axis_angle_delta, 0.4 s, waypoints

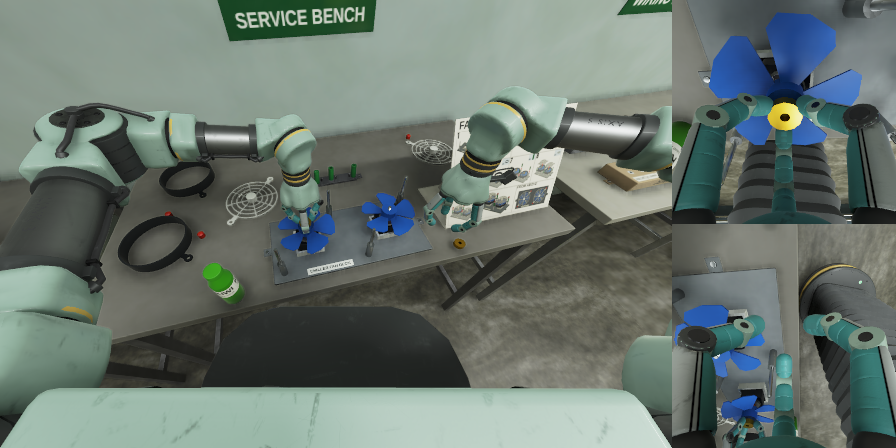R 442 -260 175, 0 0 -100, -94 35 0, 43, tips 0 -29 146, 26 15 146, -26 15 146. L 482 84 115, -1 0 -100, 66 -75 -1, 26, tips 0 21 146, 17 -10 145, -19 -11 146. Base. Head 0 52. Camera 103 -1 588, 62 0 -79, 0 -100 0

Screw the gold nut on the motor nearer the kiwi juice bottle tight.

right position: 0.0 0.0 0.0; thumb: 0.0 -0.1 0.0; index: 0.0 0.0 0.0; middle: 0.0 0.0 0.1
left position: 0.2 0.0 0.1; rotation: -0.01 0.00 -1.00 63.2; gripper: 1.1; thumb: 0.0 -1.3 -0.6; index: -1.3 1.0 -0.8; middle: 1.6 0.9 -0.9
base: 0.0 0.0 0.0
